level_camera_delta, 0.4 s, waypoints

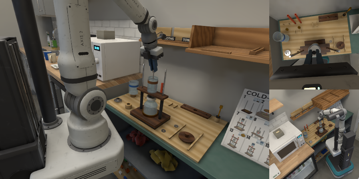R 110 198 748, 24 94 23, 67 1 -74, 13. Base. Camera 520, 1 40 92, 100 -4 0

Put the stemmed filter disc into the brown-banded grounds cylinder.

R499548500500500500487 B500500500
